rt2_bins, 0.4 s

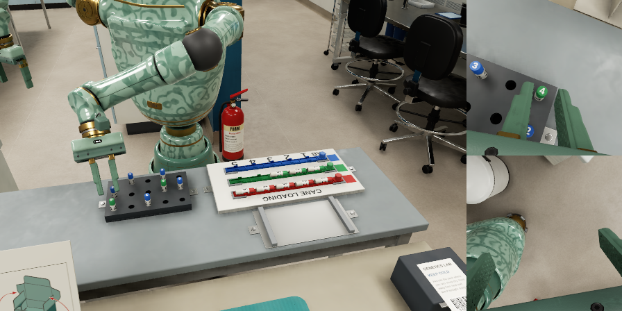R 320 -431 966, 0 0 -100, 0 -100 0, 110. L 611 181 924, 47 46 -75, 70 -72 0, 24. Base. Camera 1077 692 1457, -75 -32 -57, -39 92 0

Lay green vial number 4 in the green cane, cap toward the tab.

0 128 128 128 128 128 128 0 128 128 115 128 128 128 199 128 128 128
